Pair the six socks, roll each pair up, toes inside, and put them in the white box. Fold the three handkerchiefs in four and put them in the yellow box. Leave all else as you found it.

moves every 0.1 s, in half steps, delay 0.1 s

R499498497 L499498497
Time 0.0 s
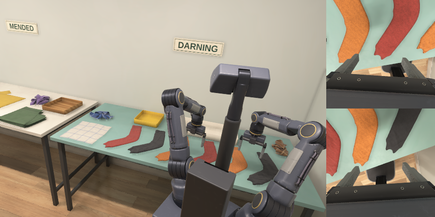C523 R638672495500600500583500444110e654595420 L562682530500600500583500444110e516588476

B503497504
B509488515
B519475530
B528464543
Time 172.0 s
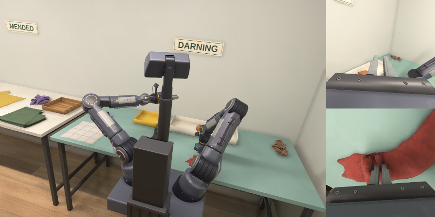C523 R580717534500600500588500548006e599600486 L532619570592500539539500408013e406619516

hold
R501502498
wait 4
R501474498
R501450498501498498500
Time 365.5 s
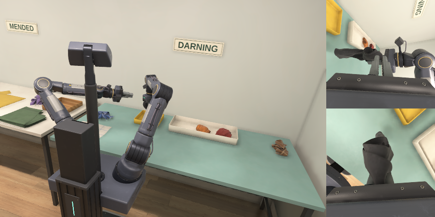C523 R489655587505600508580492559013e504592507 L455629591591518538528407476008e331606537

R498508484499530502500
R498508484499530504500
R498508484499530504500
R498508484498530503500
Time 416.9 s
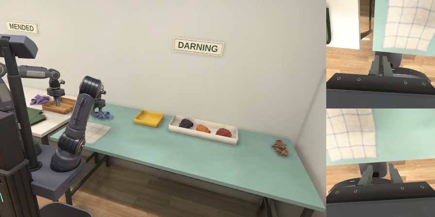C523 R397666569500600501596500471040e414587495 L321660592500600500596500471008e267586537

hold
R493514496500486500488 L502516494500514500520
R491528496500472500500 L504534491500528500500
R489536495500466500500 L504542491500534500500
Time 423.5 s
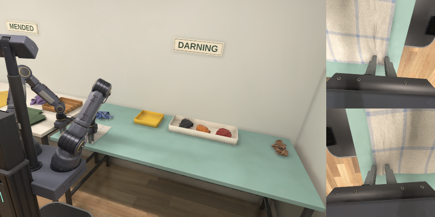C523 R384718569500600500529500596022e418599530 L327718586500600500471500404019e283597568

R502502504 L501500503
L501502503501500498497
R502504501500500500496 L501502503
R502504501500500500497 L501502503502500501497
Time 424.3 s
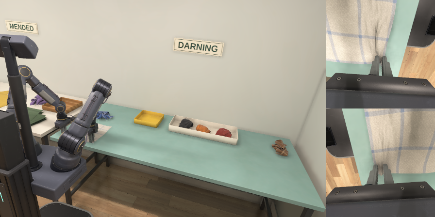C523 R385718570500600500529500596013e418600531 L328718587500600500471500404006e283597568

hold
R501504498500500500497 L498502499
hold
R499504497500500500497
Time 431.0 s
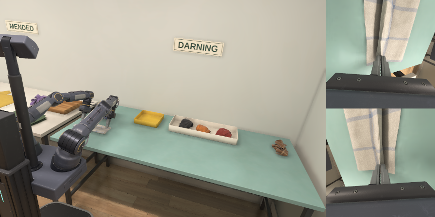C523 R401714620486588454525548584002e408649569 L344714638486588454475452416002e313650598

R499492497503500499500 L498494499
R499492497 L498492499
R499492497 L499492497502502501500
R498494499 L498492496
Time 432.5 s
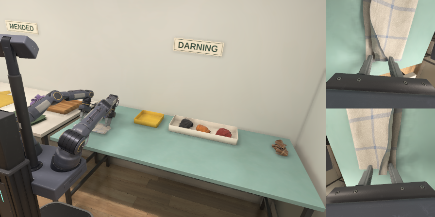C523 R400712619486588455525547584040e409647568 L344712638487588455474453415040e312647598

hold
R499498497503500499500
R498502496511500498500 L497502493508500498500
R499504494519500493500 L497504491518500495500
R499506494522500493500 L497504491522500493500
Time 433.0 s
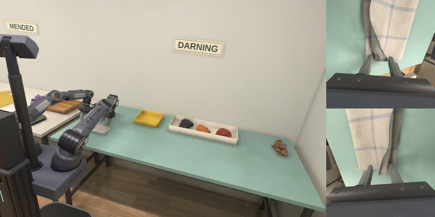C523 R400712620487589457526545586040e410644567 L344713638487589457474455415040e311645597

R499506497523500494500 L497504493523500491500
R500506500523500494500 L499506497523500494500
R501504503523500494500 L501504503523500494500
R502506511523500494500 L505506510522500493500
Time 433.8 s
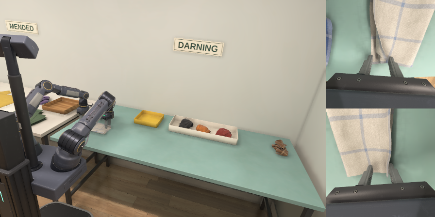C523 R401715623496599488528513595040e417628558 L345715641496599487471486405040e300627593

R506498523508500498500 L508498524509500497500
R508498524508500498500 L508498524508500498500
R506496523509500497500 L508496524508500498500
R507490519 L506490520507500497500
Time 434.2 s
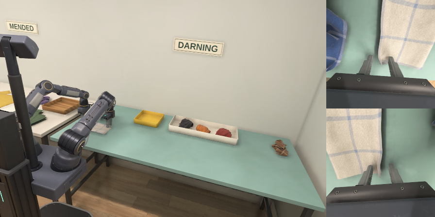C523 R403715628498600495529505596040e416629559 L347716647498600494471494404040e301628593

R505482515506500499500 L505482515507500497500
R502476508506500499500 L503476509506500499500
R501472506 L502472504
R502472501503500499500 L500472500503500499500
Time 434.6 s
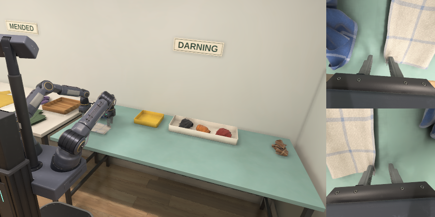C523 R404713632499600499529501596040e415628559 L348713650500600499471499404040e302627593

R499472497 L499472497
R497472493 L498472496
R497474493e503494495 L497474493
R497474493e504494493 L497474491
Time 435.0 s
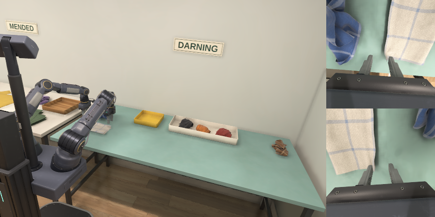C523 R404707632500600501529500596040e415625557 L348707650500600500471500404040e301625591

R498476489 L498474489
R496474488 L496474488
R496476488 L496478488
R497484493 L498484492
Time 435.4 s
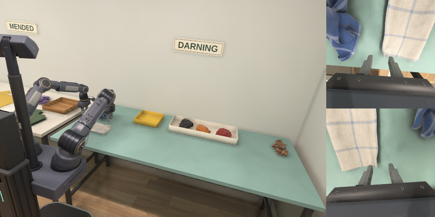C523 R404702630500600501529500596040e416622555 L347702649500600500471500404040e300621590

hold
hold
hold
R489498495501514498496 L486492493500488500500
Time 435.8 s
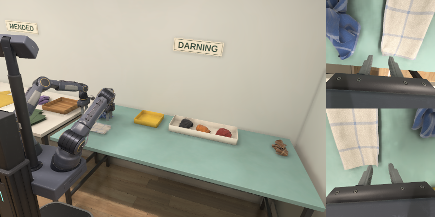C523 R403700630500600500529500596040e416621554 L347700648500600500471500404040e299620589

R477496492501528498500 L474484488500478500500
R469494492500534500500 L469478485500472500500
R471496493500534500500 L469480485500472500500
R474498492500534500500 L471482486500472500500
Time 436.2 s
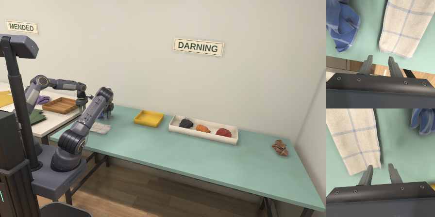C523 R399700629500600501544499590036e414619554 L343698646500600500484500401040e296616587

R474496492500534500500 L471482486500472500500
R474496492500534500500 L472482484500472500500
R474496492500534500500 L471482486500472500500
R474498492500534500500 L474484485500472500500
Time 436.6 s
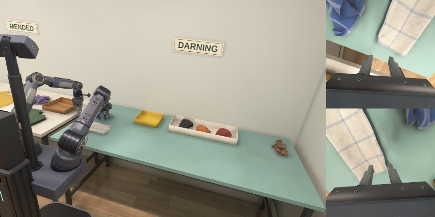C523 R394699628501600501564499577036e410617554 L337694643500600500504500400040e292611583

R476498494500534500500 L477484485500472500500
R477498492500534500500 L477484485500472500500
R477498492500534500500 L477484485500472500500
R477498492500534500500 L477484485500472500500
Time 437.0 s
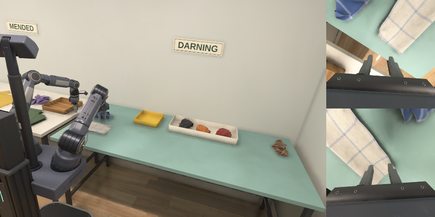C523 R389699627501600500581499558036e407616554 L332691641500600500524500403040e289607579

R478500493500534500500 L479486484500472500500
R478498493502532501500 L481486485500470500500
R478498493502532501500 L481488485500470500500
R478500493500532500500 L481488485500468500500
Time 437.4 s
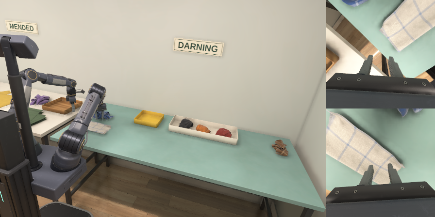C523 R384699626501600500593499537036e403614554 L328689638500600500544500410040e287603576

R477504492499528502500 L484490485500468500500
R479508491500528500500 L485488486500466500500
R479510491500528500500 L485488486499466502500
R478510493500528500500 L487490487500466500500
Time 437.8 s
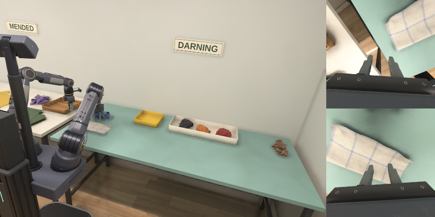C523 R380700624501600500599499516036e400613554 L324687635500600500564500423040e285600572

R481514492500528500500 L487492487500466500500
R481516492500528500500 L487492487500466500500
R481516492500528500500 L487490487500466500500
R481518492500528500500 L487490487500466500500
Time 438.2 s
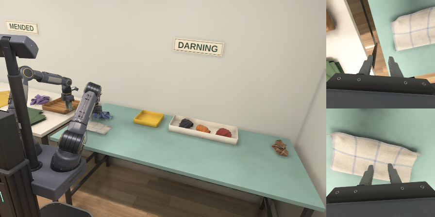C523 R375703623501600500600499496036e396613554 L321685633500600500581500441040e284598569

R481520492502526501500 L488492485500466500500
R484522492502528501500 L488492485500466500500
R486520493500526500500 L490492486500468500500
R491512496500518500500 L494494491500478500500
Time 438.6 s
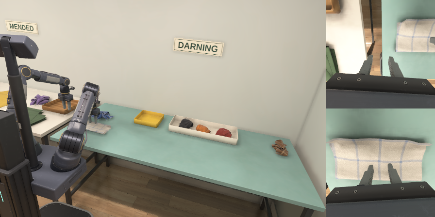C523 R372708622500600500597500476036e393613555 L318684630500600500593500462040e284596566

hold
R501498498
hold
hold
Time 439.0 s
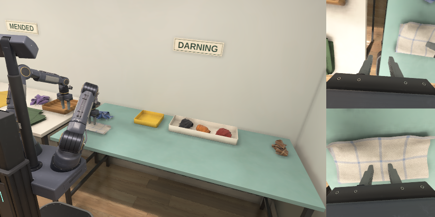C523 R370709622500600500595500468036e392614556 L318683630500600500596500472040e283595565

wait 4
R501508498e508510505
R501518498
R501522498
R501522498
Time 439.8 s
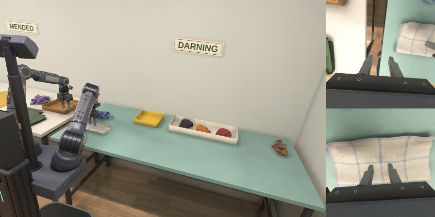C523 R370712622500600500595500468036e393615556 L318683630500600500596500472040e283595565

R501522498
R501520498
R499512497
hold
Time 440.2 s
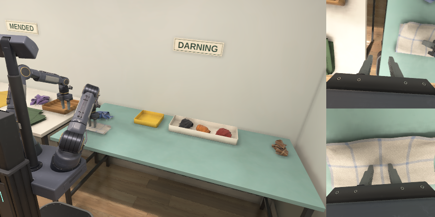C523 R371716622500600500595500468036e392617558 L318683630500600500596500471040e283595565

hold
hold
R501500498
R501502498
R501504498
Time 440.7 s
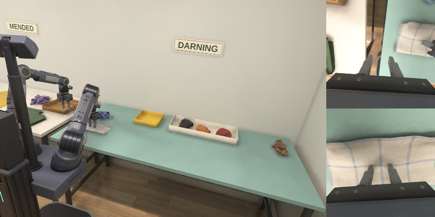C523 R371717622500600500595500468036e392617558 L318683630500600500596500471040e283595565

R501506498
R501506498
R499506497
hold
hold
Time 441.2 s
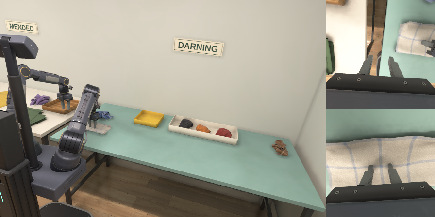C523 R371718622500600500595500468036e392618559 L318683630500600500596500471040e283595565

hold
hold
R501504498500498500497
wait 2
R499504497500500500508
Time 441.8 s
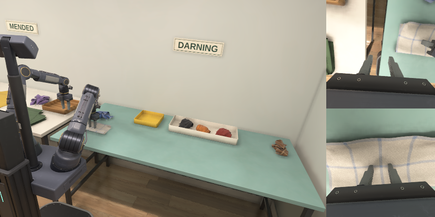C523 R371718622500600500595500469033e392618559 L318683630500600500596500471040e283595565

R499504497500500500497
hold
hold
R501504498500502500508
R502504497500502500497
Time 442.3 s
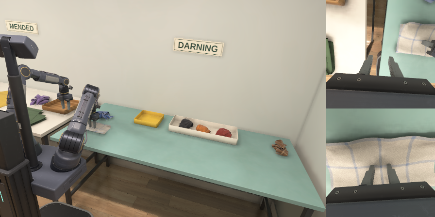C523 R370718622500600500595500469031e392618559 L318683630500600500596500471040e283595565

R502504497500500500500
hold
R499504497500500500508
R499504497500500500497
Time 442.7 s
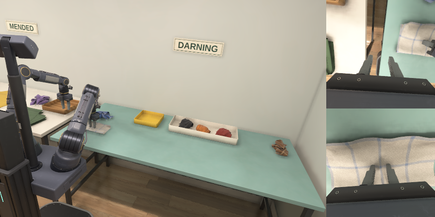C523 R371718622500600500595500469028e392618559 L318683630500600500596500472040e283595565

hold
hold
hold
R502506497500500500497
hold
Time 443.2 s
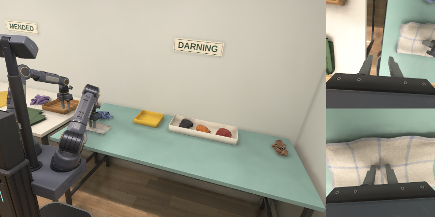C523 R370718622500600500595500469025e392618559 L318683630500600500596500471040e283595565

R502504497500500500497
hold
R499504497500500500497
hold
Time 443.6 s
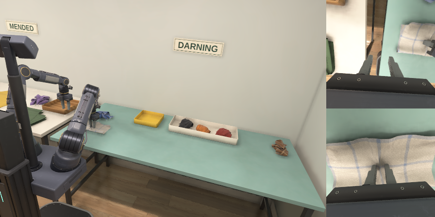C523 R371718622500600500595500469020e392618559 L318683630500600500596500471040e283595565

R499506497500500500497
hold
R502504497500500500497
hold
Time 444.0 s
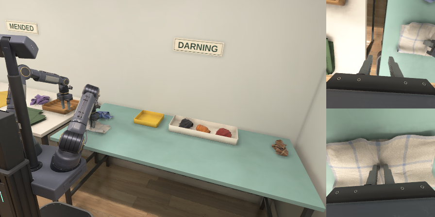C523 R370718622500600500595500469015e392618559 L318683630500600500596500471040e283595565

R499504497500500500497
hold
R499504497500500500497
hold
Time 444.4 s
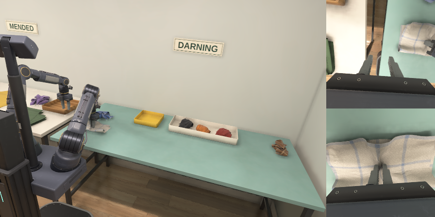C523 R370718622500600500595500469009e392618559 L318683630500600500596500471040e283595565

R502506497500500500497
hold
R502504497
hold
hold
R502504497500500500508
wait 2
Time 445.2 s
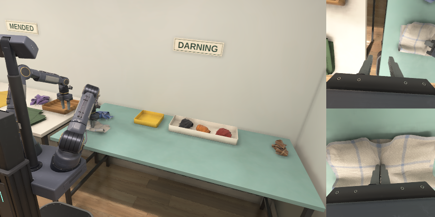C523 R370718622500600501595500469002e392618559 L318683630500600500596500471040e283595565

hold
R502506497
hold
R502504497
hold
hold
hold
hold
R502506497
hold
R502504497
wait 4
R502506497
hold
R502504497
hold
hold
R502504497500502500506
hold
R502502497
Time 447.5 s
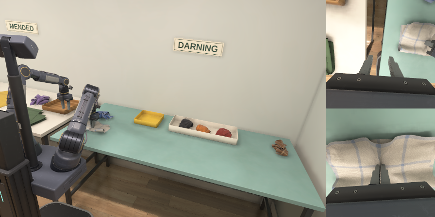C523 R370718622500600501595500469002e392618559 L318683630500600500596500471040e283595565

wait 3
R501490498
R502480497
R501472498
R501472496
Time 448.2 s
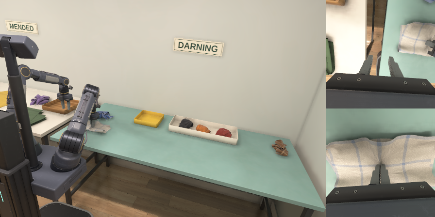C523 R371716622500600501595500468002e393617558 L318683630500600500596500471040e283595565

R499472497
R499472497
R500472500
R501472498
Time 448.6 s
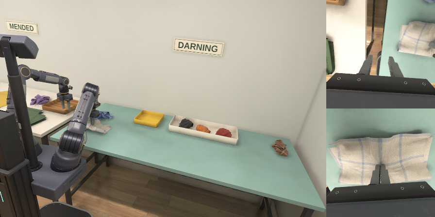C523 R371710622500600501595500469002e393614556 L318683630500600500596500471040e283595565

R501472498
R501474498
R501484498
hold
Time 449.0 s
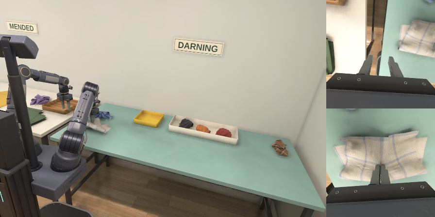C523 R371705622500600501595500469002e393612554 L318683630500600500596500471040e283595565

R499498497
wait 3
R501510498
R501518498
R501524498
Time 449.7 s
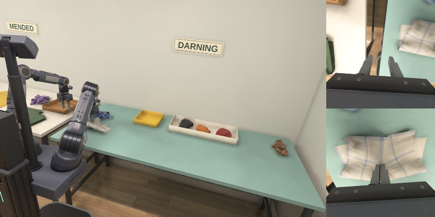C523 R370705622500600501595500469002e393612554 L318683630500600500596500471040e283595565

R499524497500500500500
R499524497
R499522497
R499522497
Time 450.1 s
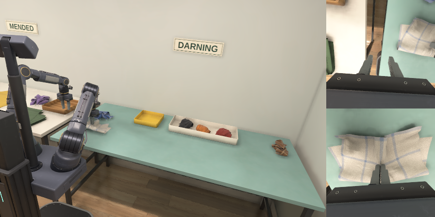C523 R370710622500600500595500469002e393614556 L318683630500600500596500471040e283595565

R499522497
R501522498
R501522498
hold
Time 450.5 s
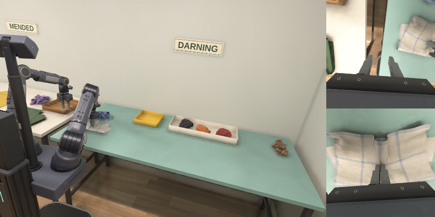C523 R370715622500600500595500468002e392616558 L318683630500600500596500471040e283595565

R499504497
hold
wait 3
R501500498
R501502498
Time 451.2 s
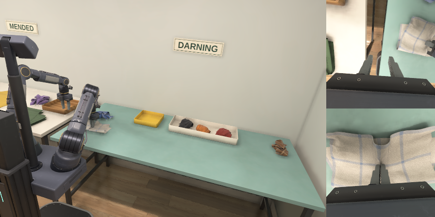C523 R370717622500600500595500469002e392617558 L318683630500600500596500471040e283595565

R501504498
hold
R499502497
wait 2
R501502498497500501500
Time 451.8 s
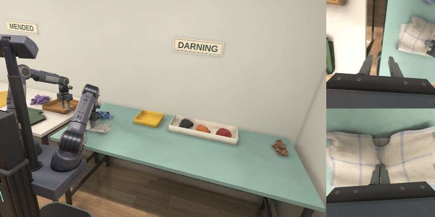C523 R370718622500600500595500468002e392617558 L318683630500600500596500471040e283595565

R501502498497500501536
hold
hold
hold
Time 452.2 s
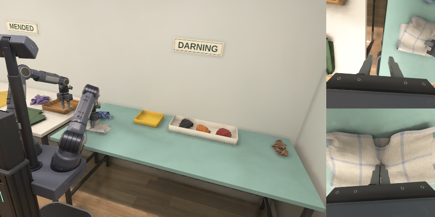C523 R370718622500600499595500469002e392618559 L318683630500600500596500471040e283595565

hold
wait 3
R501500496
hold
R499502497
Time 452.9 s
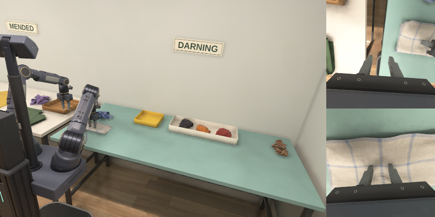C523 R370718622500600499595500468038e392618559 L318683630500600500596500471040e283595565

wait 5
R499488497500498500500 L477496495
R499476497 L455490492
R499468497502498501500 L442486491
R499470497502498501500 L443486492
